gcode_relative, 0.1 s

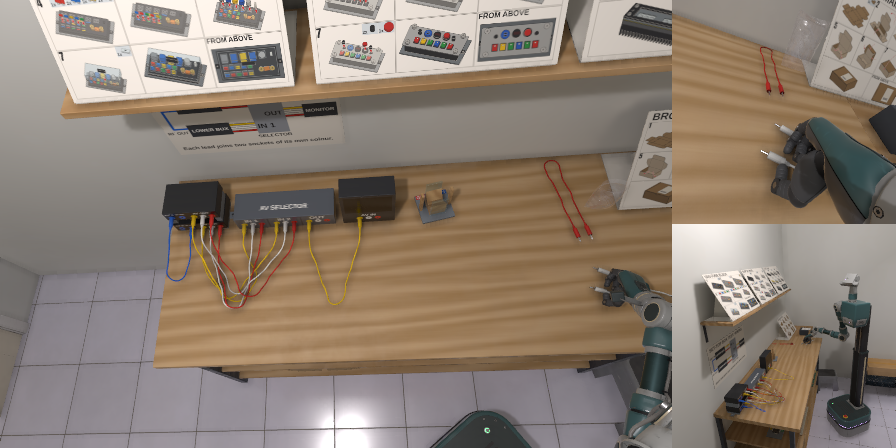R 253 -505 5, 21 16 -97, 55 -84 -2, 7, tips 18 31 106, 18 63 107, 6 43 73, -10 40 65, -21 39 59. Base. Camera 342 190 1276, 38 -18 -91, -60 -79 -10

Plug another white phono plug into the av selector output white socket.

G91 G1 X-0.7 Y0.0 Z-1.5 A0.0 B0.0 C0.0 S11.5
